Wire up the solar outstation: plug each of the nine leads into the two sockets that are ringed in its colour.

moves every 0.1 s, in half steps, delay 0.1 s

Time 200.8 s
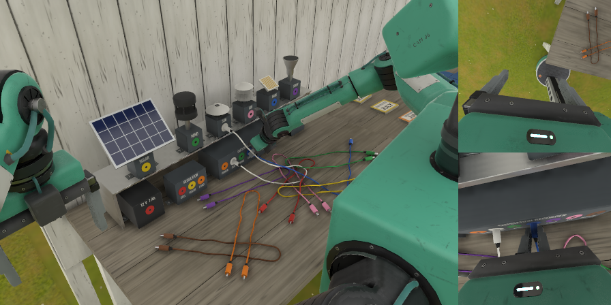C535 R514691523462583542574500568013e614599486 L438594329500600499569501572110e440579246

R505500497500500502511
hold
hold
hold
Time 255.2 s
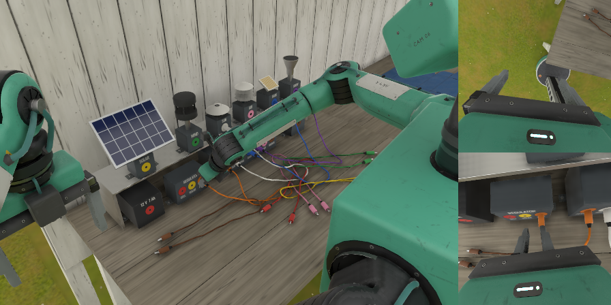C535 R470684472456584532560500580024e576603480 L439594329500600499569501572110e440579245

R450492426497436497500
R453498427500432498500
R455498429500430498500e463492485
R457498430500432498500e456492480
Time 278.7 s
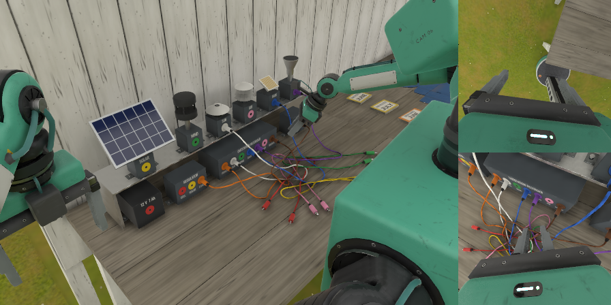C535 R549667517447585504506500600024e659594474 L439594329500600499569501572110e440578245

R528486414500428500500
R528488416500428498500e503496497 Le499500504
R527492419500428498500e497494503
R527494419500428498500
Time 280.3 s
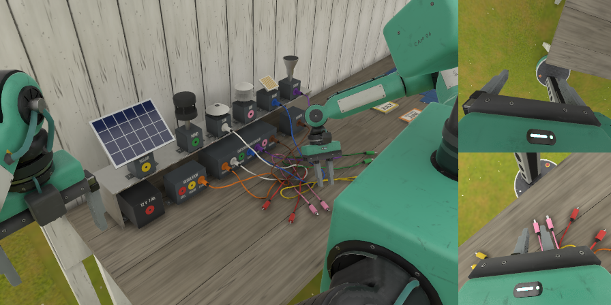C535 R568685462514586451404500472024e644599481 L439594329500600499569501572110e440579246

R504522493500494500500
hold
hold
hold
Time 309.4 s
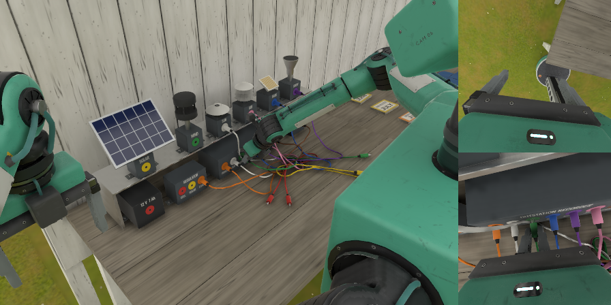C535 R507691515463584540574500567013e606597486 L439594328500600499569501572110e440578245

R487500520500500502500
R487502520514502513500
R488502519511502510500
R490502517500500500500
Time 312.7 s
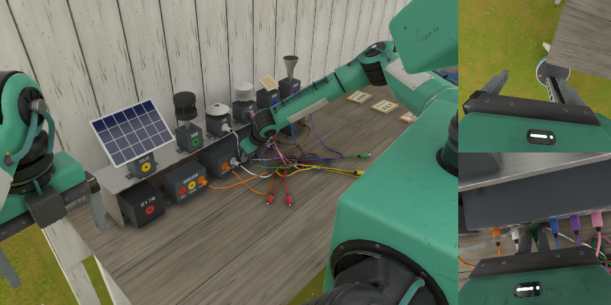C535 R506691515466586538574500567013e602595486 L439594328500600499569501572110e440578245

R492498510500500502500e504514501 Le500500500
R499498502508500508500e525522502
R500498500
hold
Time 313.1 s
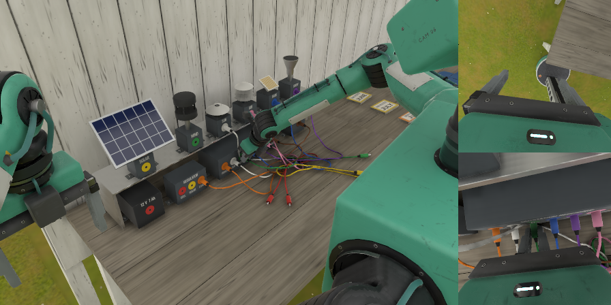C535 R506691515466586538574500567013e605597486 L438594329500600499569501572110e440579246

R498496500503500503500
hold
hold
R510496489
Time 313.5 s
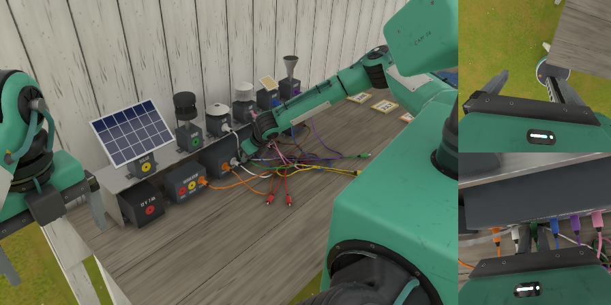C535 R506691515465586538574500567013e605597486 L439594329500600499569501572110e440579245

R523496476502502501500
R539492459500508500500
R554488443498518499500
R550482452500538500500e515496500
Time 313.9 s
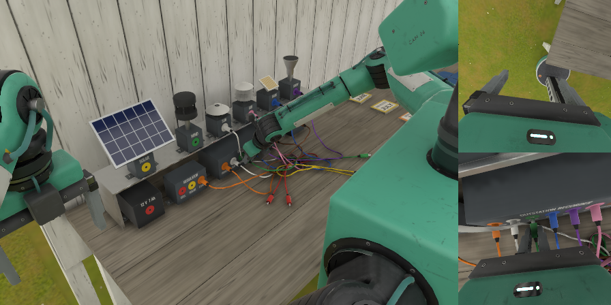C535 R511691510467585540577500564013e612597486 L438594329500600499569501572110e440579245

R544486462500556500500e492500500
R540488471500566498500e477504500
R543486473500568498500e477506500
R549480467500562500500e485502500
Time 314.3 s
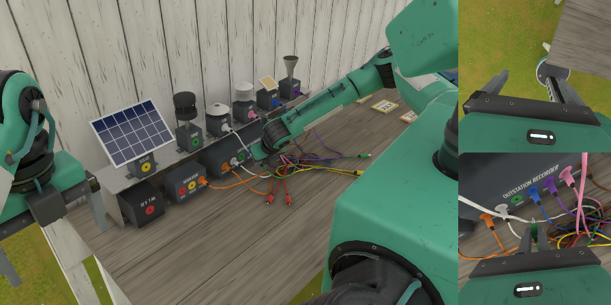C535 R521688502485586549596500529013e610597486 L438594329500600499569501572110e440579245

R550480462500546500500
R523486461500510500500
R489500464500472500500
R469508477500446500500
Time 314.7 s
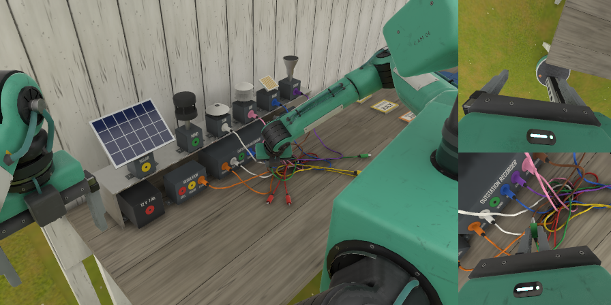C535 R527685495495586551600500509013e611597486 L439594329500600499569501572110e440579245

R466510490500436500500e516496500
R470510505500432500500e523486500
R474510519498436500500
R476514535498452500500
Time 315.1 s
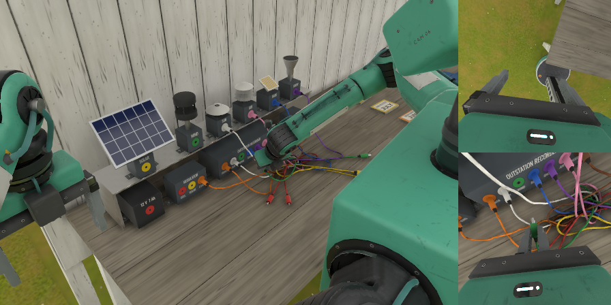C535 R520687494473586544585499552013e615595486 L438594329500600499569501572110e440579245

R475518546500472502500
R478520545500488502500
R483518537
R488510526
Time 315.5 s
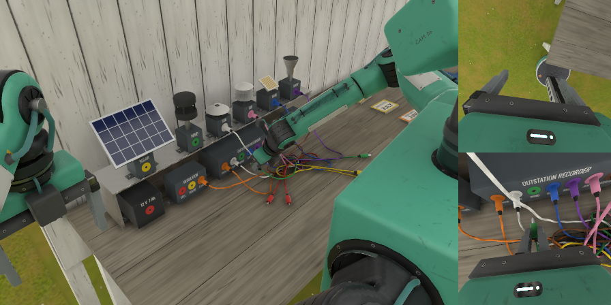C535 R515691503465586538574500567013e613597486 L438594329500600499569501572110e440579245

R494504516500500500500e482496501
R496498509e484496500
R497496505
hold
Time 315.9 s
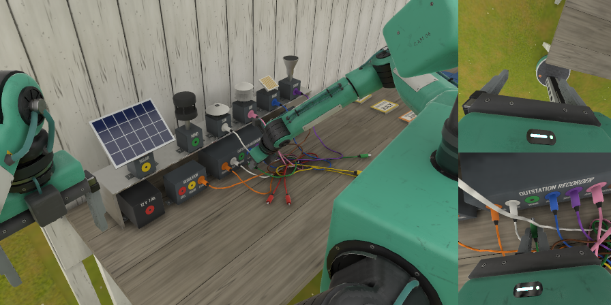C535 R513692506465586538574500567013e611596486 L439594329500600499569501572110e440579245

hold
hold
R494494516
R487490530
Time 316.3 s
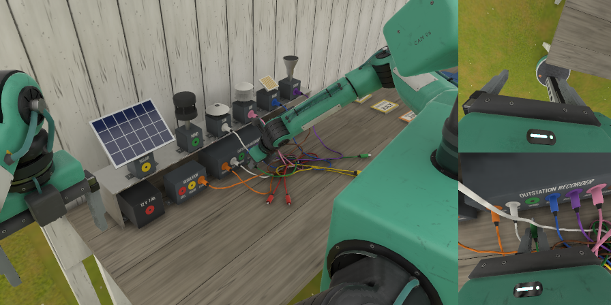C535 R512692508465586538574500567013e611596486 L439594329500600499569501572110e440579245

R483490531
R483494523
R487496516
R491498513502500501500
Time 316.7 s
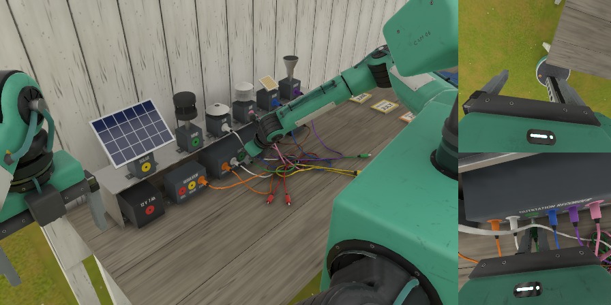C535 R508691513465586538574500567013e608596486 L438594329500600499569501572110e440579245

R489498513505500503500
R486500516505500503500e481502499
R486498518497500497500e468492498 Le499498502
R488496518489500490500e463486499
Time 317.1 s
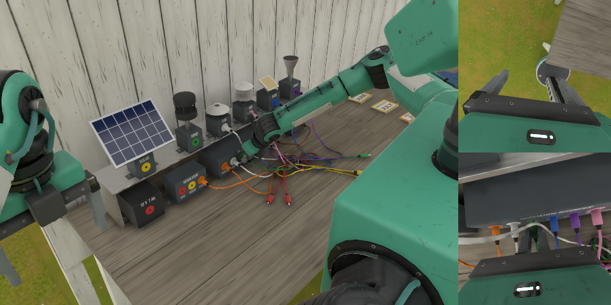C535 R507691515466586538574500567013e604596486 L439594329500600499569501572110e440579245

R486498518500500500500
R486502518514500513500
R487500516509500510500
R491498513498500500500
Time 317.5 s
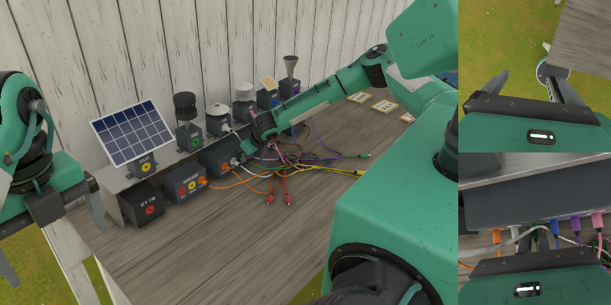C535 R506691516466586538574500567013e603596486 L439594329500600499569501572110e440579246

R498498507502500501500
R504500499508500508500e513500501
R505498497
hold
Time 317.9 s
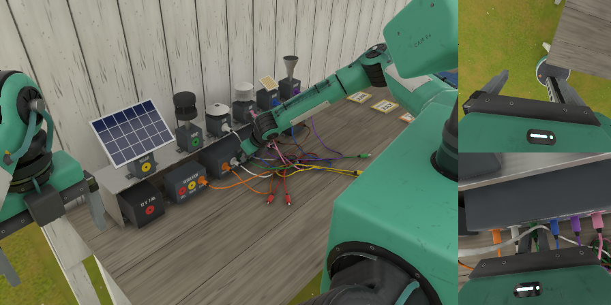C535 R506691516464585539574500567013e604595486 L438594329500600499569501572110e440579246

hold
hold
R503498497502498501511
hold
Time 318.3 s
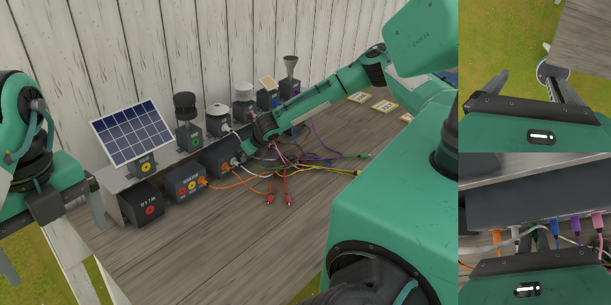C535 R506691516464585539574500568024e604595486 L438594329500600499569501572110e440579245

R504498499502500501500
hold
R503496497
R515476488500502500500
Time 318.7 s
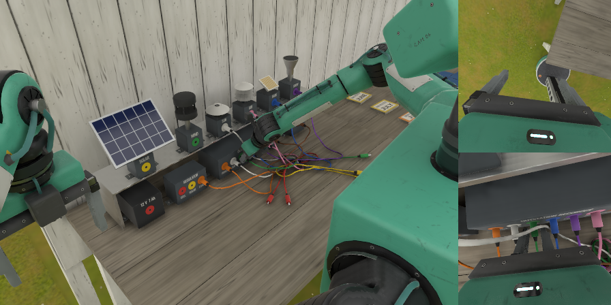C535 R506691515464584540574500567024e605595486 L439594329500600499569501572110e440579245

R533452477500506500500
R551428475500520500500
R564416477500534500500e549462498
R583412487500546500500e561458495
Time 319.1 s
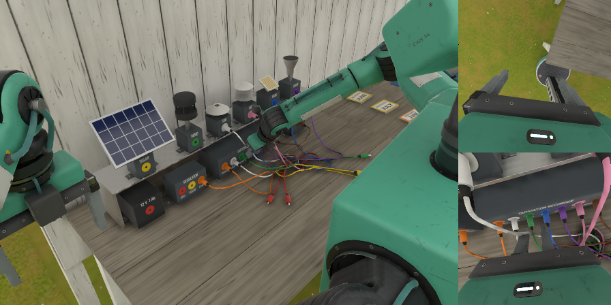C535 R516678511469584545582500557024e615589486 L439594329500600499569501572110e440579245

R602420497500556498500
R621440506498564499500
R633458513498568499500
R639474518498570499500e566496485
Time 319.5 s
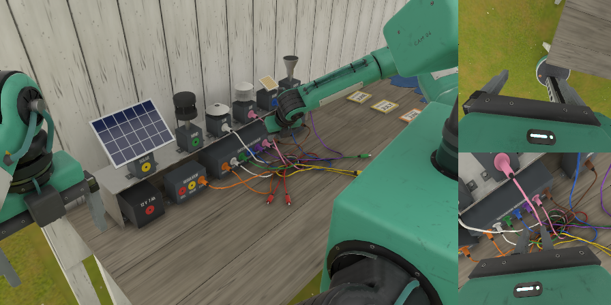C535 R540665511491585552599500517024e632585484 L439594329500600499569501572110e440579245

R635484519500570498500
R631492518500570500500
R630496516498572500500
R630498516498572499500e555510482
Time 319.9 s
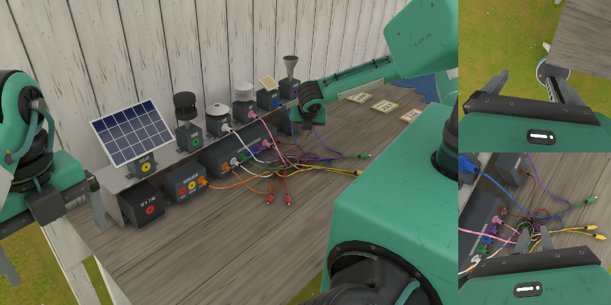C535 R567663515517585549594501467024e646587480 L439594329500600499569501572110e440579246

R630500516500570498500e551506481
R628506517500570500500 Le499500502
R630514516498570500500
R631520520498568500500
